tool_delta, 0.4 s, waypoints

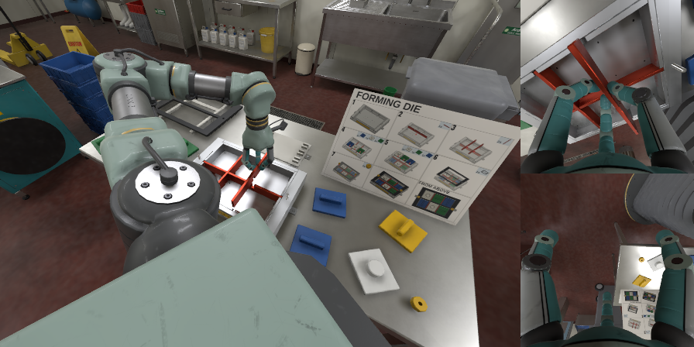R 456 255 -188, 0 100 0, -53 0 85, 142, tips 0 -82 147, 71 41 147, -71 41 147. L -5 496 452, 3 100 -9, 88 -6 -46, 12, tips 0 8 147, 14 -10 146, -13 -10 146. Base. Head 58 50. Camera 591, 0 76 64, 100 0 0

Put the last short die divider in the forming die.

R499500500 L498500512500499503488t500484491i500512497m502512496 B500500500 E500500
